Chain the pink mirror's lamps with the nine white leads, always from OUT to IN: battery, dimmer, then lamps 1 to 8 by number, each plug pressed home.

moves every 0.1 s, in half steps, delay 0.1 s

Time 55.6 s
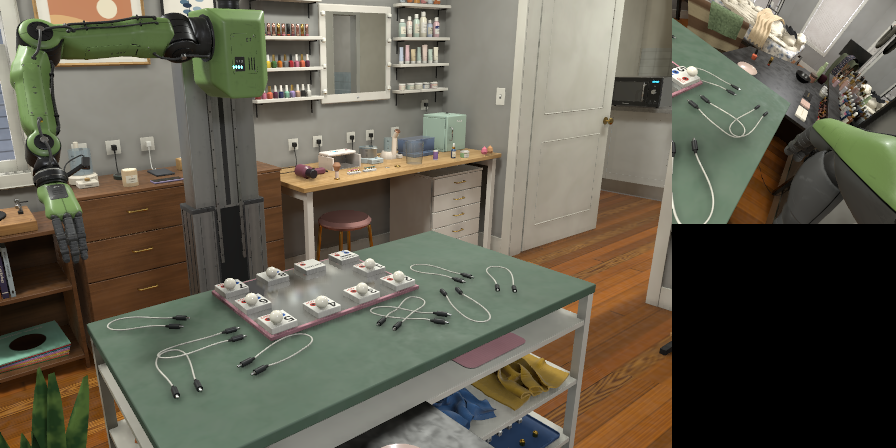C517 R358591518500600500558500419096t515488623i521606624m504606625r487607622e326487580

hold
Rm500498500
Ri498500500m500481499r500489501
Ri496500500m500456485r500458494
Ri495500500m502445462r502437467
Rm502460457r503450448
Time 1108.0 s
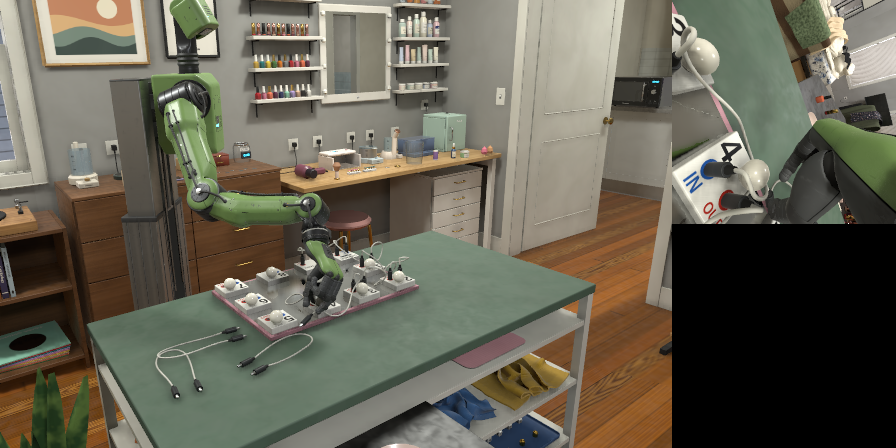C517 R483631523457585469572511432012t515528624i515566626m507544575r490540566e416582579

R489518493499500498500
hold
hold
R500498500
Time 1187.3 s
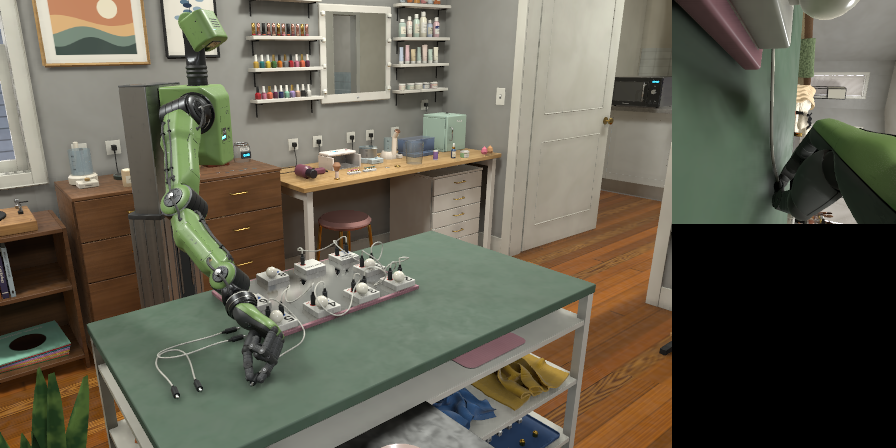C517 R457640471484558420596492475000t513537624i516558626m506544566r490541558e403584569

hold
Rm500501499r500501499
R496498501
R494490499
R497476500
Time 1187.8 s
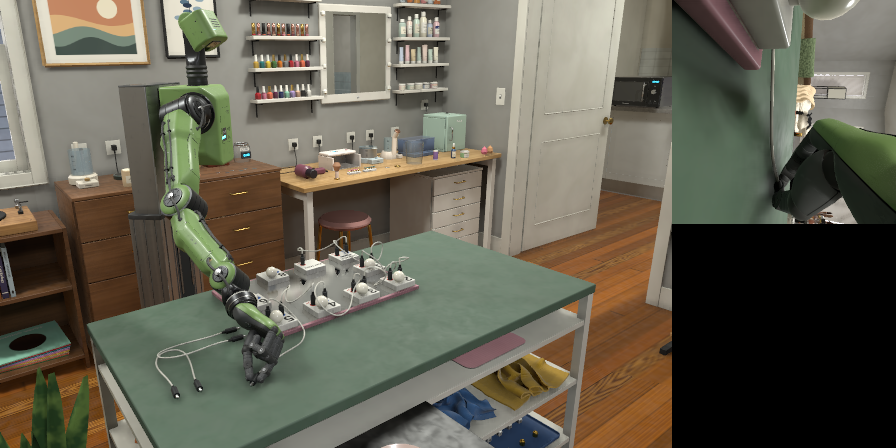C517 R457640471483558421596492474000t513537624i516558626m507545563r490543556e402584569

R500466500497502500500t502509497i502488496
R500470503t501506498i501492497
R498480501m500500501r500500501
R501490502m500500502r500500502
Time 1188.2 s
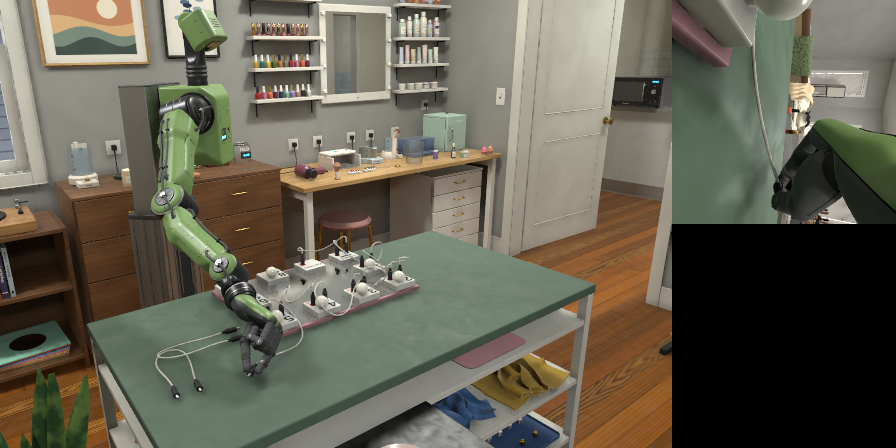C517 R457635471483558420596492474001t514535624i516557626m507545563r490543556e397583568

Ri501492498r500499502
hold
hold
R496482514498502504500
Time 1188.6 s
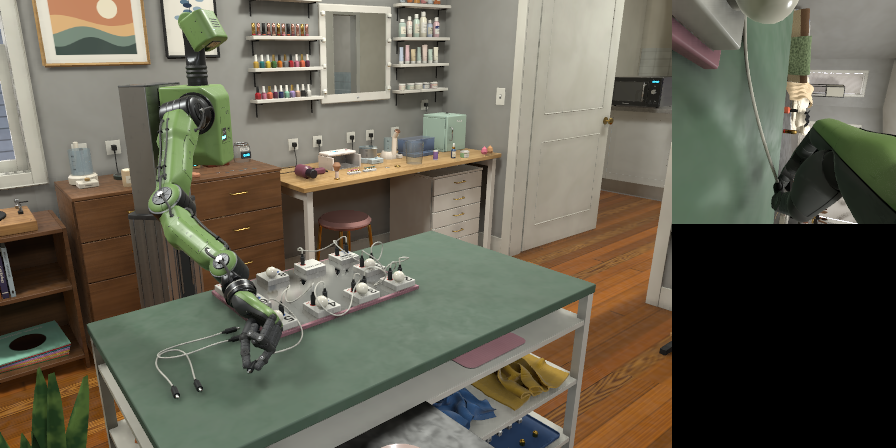C517 R457633471482557420596492473001t514535624i516557626m507545565r490542558e396583568

R493462529499504508500
R495450544499506508500
R497448552501510502500t501509498i502491497
R497446559503518495500t501510497i502489496r500501500
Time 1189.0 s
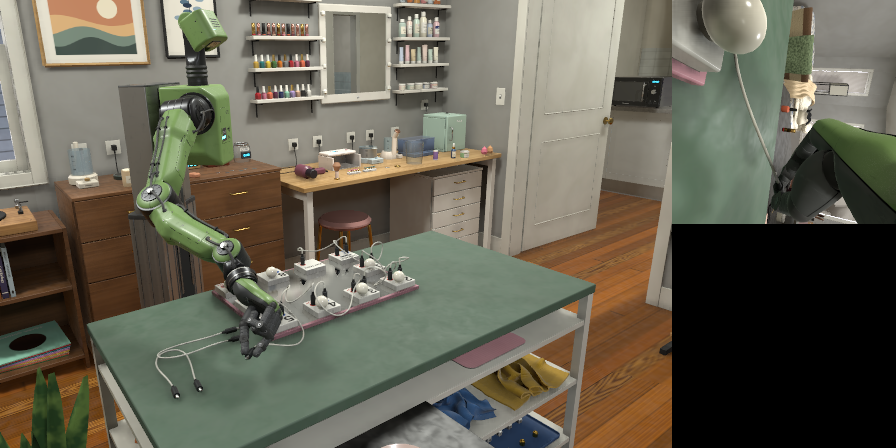C517 R456627476478556420596496471001t514535624i516557626m507545565r490542558e388581566

R495446563504524489500t501512497i502488496m500500499r500501499
R494446565504528483500t502513496i502487495m500500498
R493446560505530478500t502514496i502486495r500500498
R493454558504530473500t502514495
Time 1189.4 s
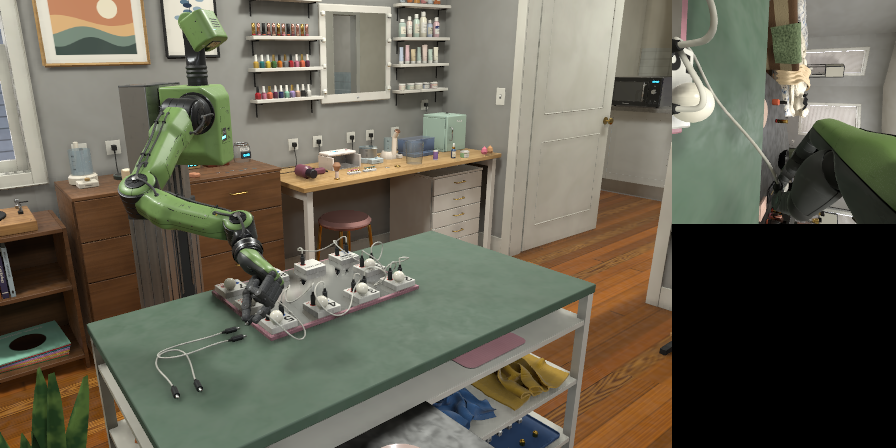C517 R455616489471560425590491458000t513535624i516557626m507545564r490543557e380573562

R495466556504528471500
R495478556506526469500
R495484556507524468500i503485495
R495488556507524468500
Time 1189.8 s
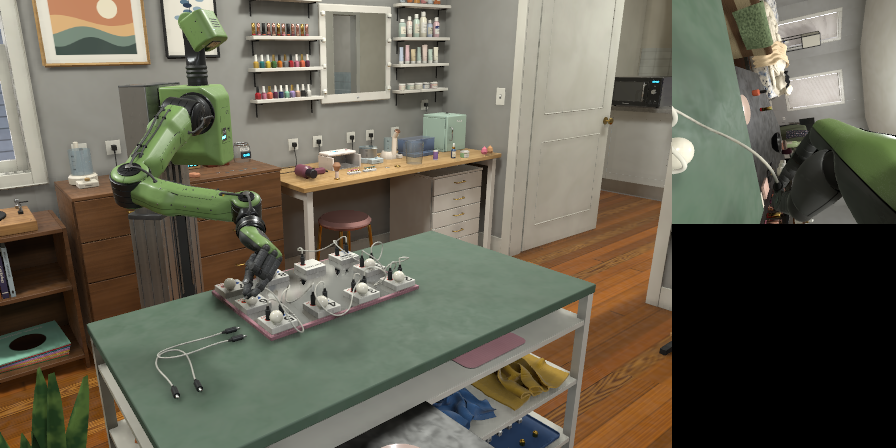C517 R454609501470568433577475441000t514536624i516557626m507545563r490543556e377567559

R495488554507524468500
R495490551507522468500
R496492548506522466500
R494492546506520466500t502511497i501487495r500501500
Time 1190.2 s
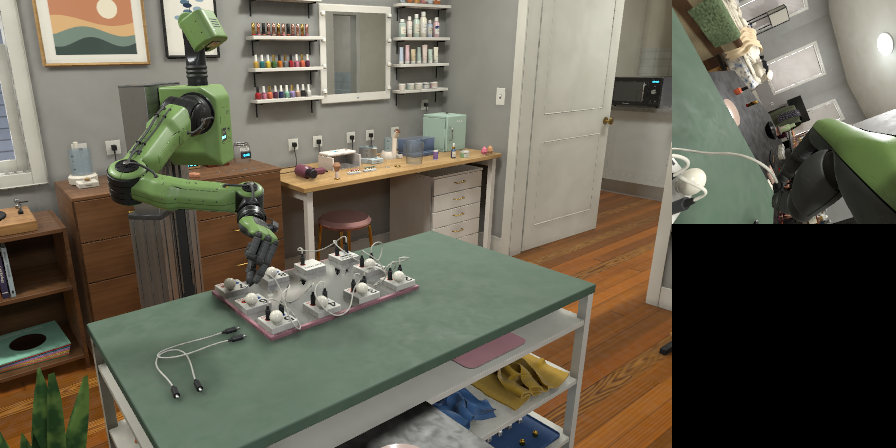C517 R453607512478578441559463428000t513536624i518557627m507545563r490543556e375565559

R496492545506520466500t502507498i500491496
R496492542508520465500t501506498i499492497m500500501r500500501
R496494539508520465500t502507498m500500502r500499502
R495498538509520467500
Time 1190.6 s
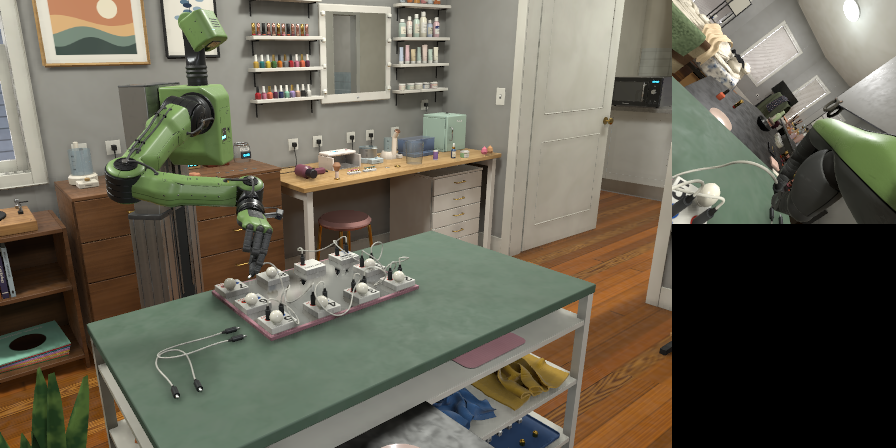C517 R452605522490584447537454419001t513535624i517557626m507545563r490543556e374564559

R494502536509520467500i501492498r500499502
R494506534510520468500
R491512530510520468500
R491514530510520468500
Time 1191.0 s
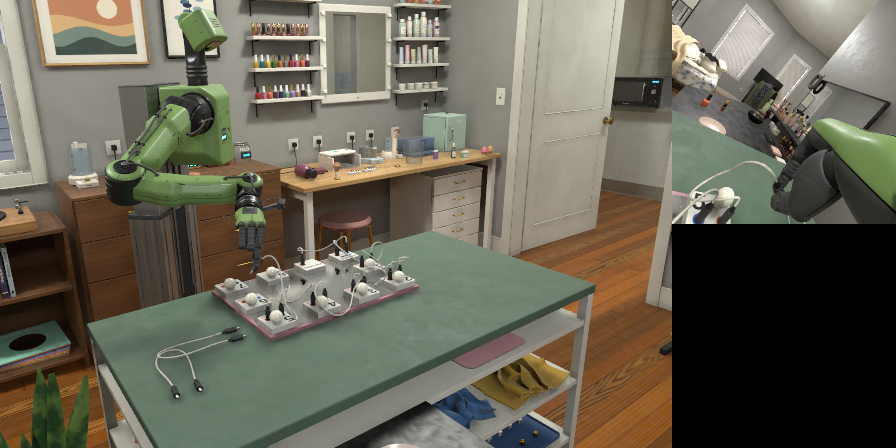C517 R452606529504588453514453413001t514535624i516557626m507545565r490542558e373566560

R490516529512520467500
R492516528513522469500
R493516526511522470500
R495516525511522470500t500508498m500499501
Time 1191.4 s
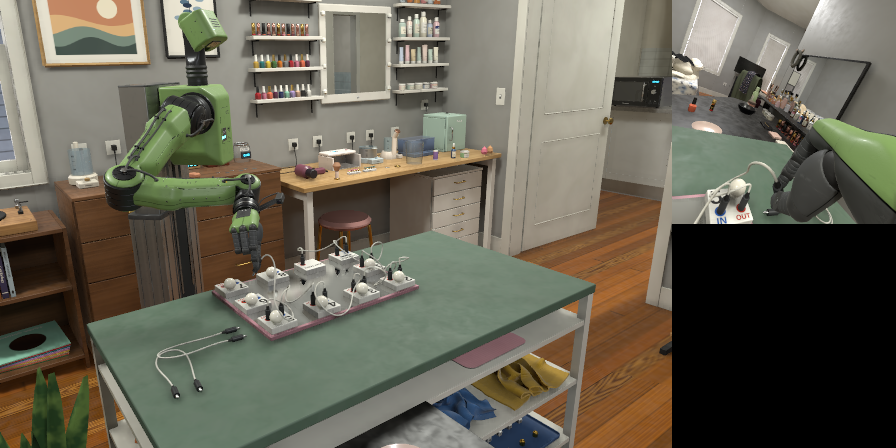C517 R450609535518589458491459409001t514535624i516557626m507545565r490542559e372570562

R494516524511522470500
R494516524513524471500
R494516524513524471500
R494514524513526471500
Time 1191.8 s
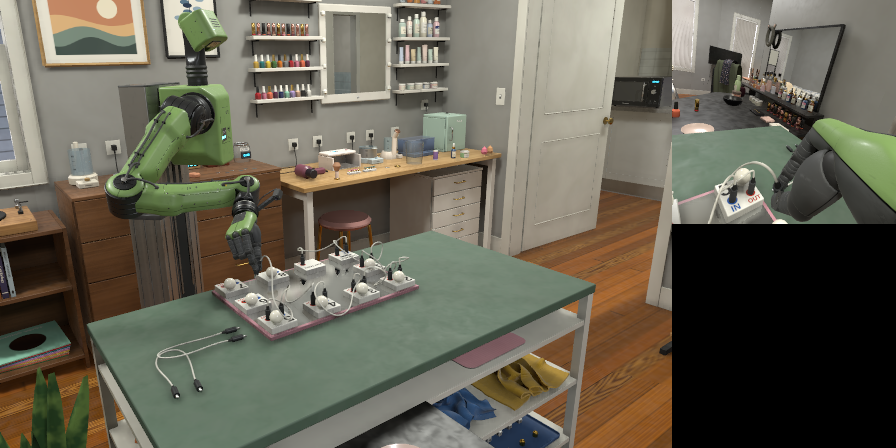C517 R450612540531587462469472409000t514535624i516557626m507544566r490542559e371575565

R494514524511526473500
R491512523511528473500
R489512522510528474500
R488512523510528474500
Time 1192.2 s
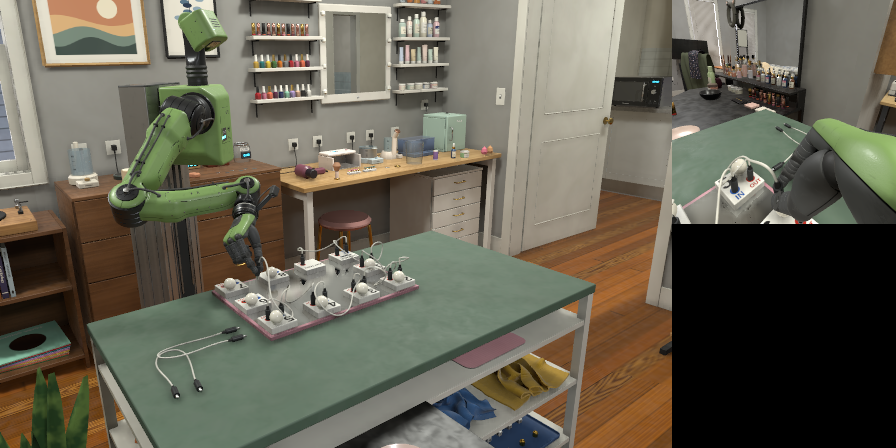C517 R449615545541583462448487416000t514535624i516557626m507544566r490542559e371582569

R489512522509526477500
R493506514507518486500
hold
hold
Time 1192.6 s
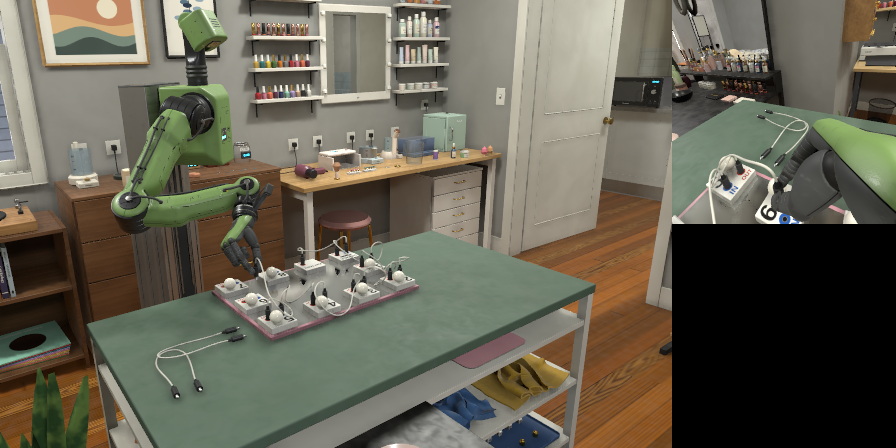C517 R447617549547578459433501426000t514535624i516557626m507544566r490542559e371587572

R500500500t499507498
hold
R501498502499498498500
R507488499495488497500
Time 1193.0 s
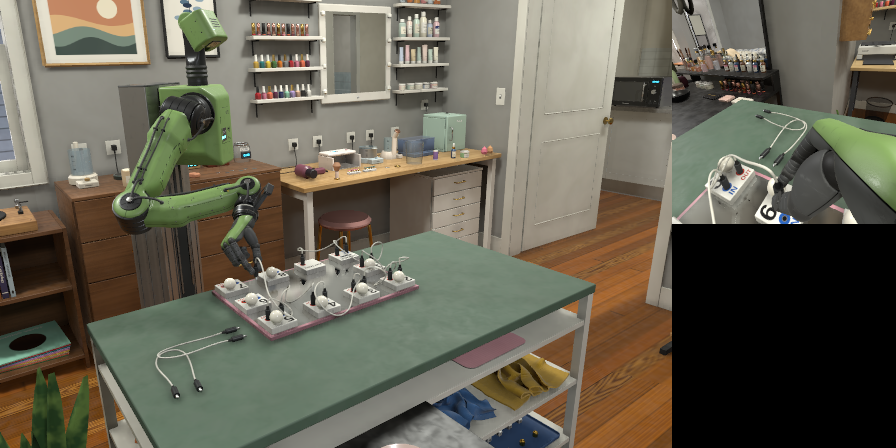C517 R447617549547579459433501426000t513535624i516557626m507544566r490542559e371587572

R512476498489480496500
R503468500490488498500
R490470503493502501500
R490482503
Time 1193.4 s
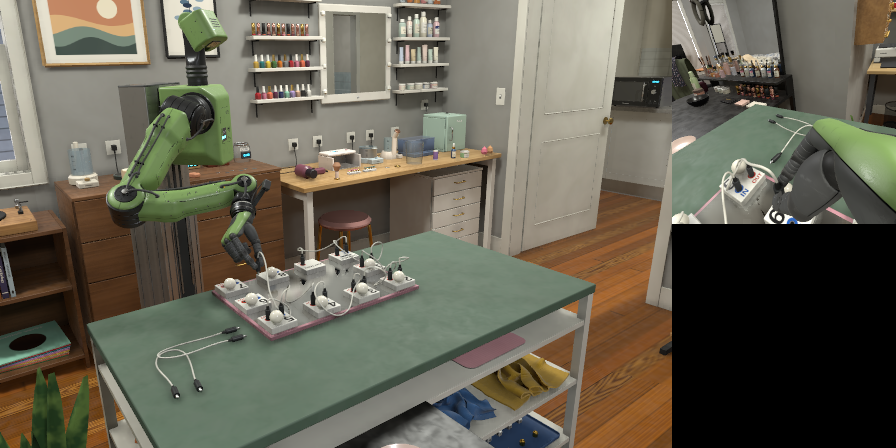C517 R448612549552575459439499420000t512535624i516557626m507544566r490542559e369581569

hold
hold
hold
hold
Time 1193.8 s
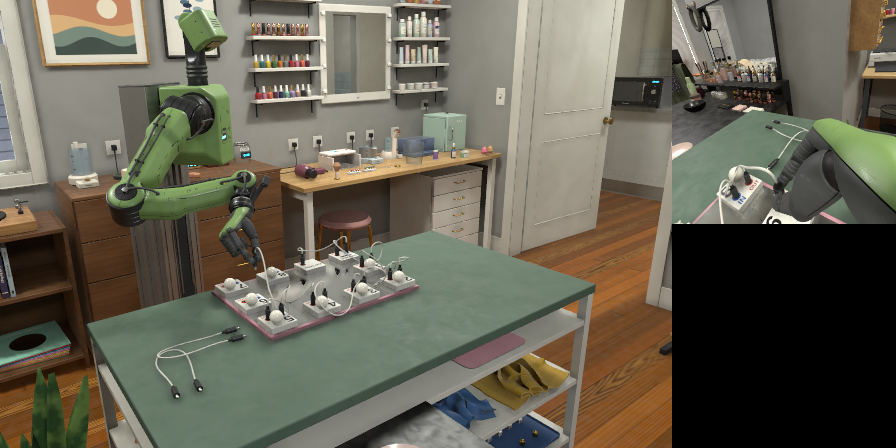C517 R447610549550575457437497422000t512535624i516557626m507544566r490542559e369581568

hold
hold
hold
R498504501
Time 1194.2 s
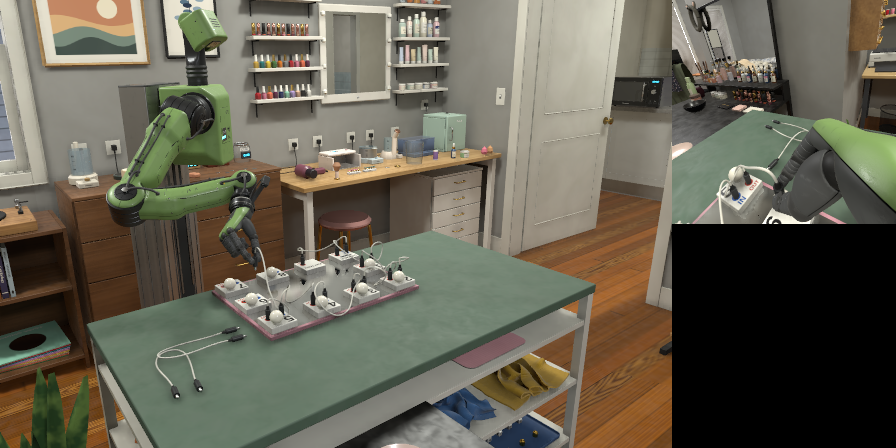C517 R447610549550575457437497422000t512535624i516557626m507544566r490542559e369581568

R498516501t502507498e500518500
R500530500e502534499
R500536500e503542500
R503526500e502530499
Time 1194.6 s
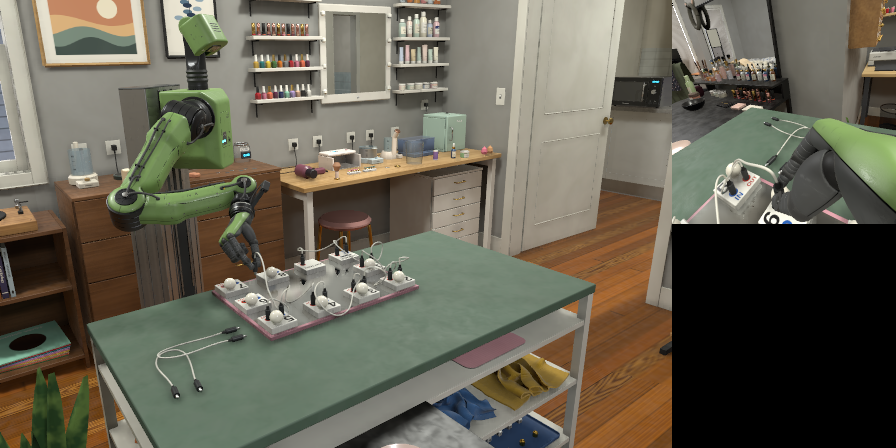C517 R447615549550575457437497422000t513535624i516557626m507544566r490542559e369584568

hold
hold
R498498501
hold
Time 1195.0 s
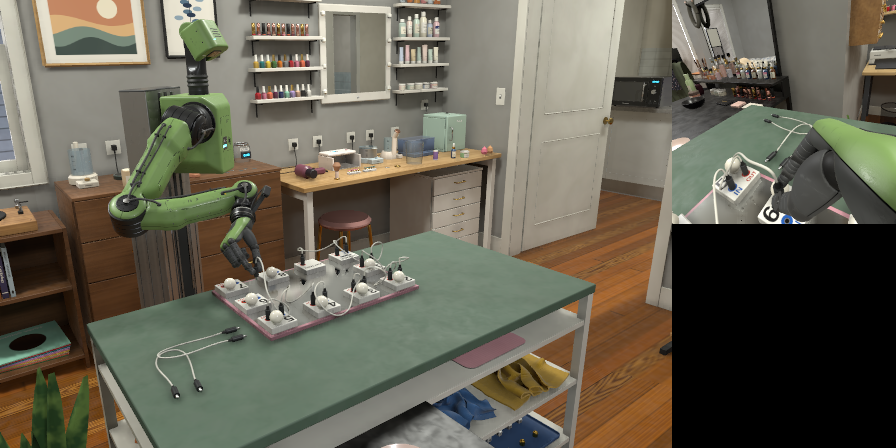C517 R447617549550575457437497422000t513535624i516557626m507544566r490542559e370588568

hold
hold
R499520498506508498500
R499540496512516498500
R500546497513516500500
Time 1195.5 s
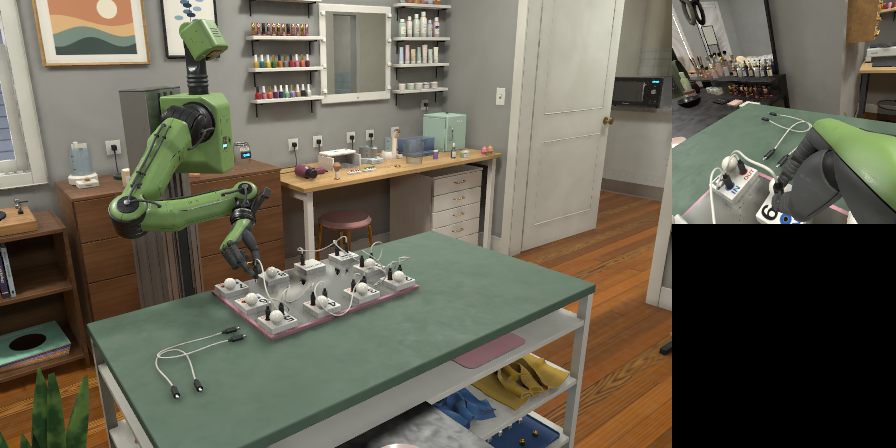C517 R446619549549576457435500424000t513535624i516557626m507544566r490542559e370589569

R502538499510512500500
R502528499506502501500
R500520500503496500500
R497512500500494500500
